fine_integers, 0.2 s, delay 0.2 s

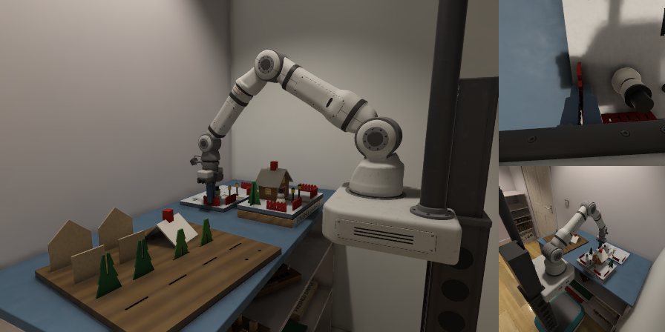R 660 -34 44, 0 0 -100, -3 -100 0, 3. Base. Camera -17 958 387, 45 -88 -17, -89 -45 0
65960,-3442,4425,-31402,548,-9,290,0,0,0

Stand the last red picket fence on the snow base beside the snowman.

65975,-3441,3599,-31401,548,-3,0,1,1,0
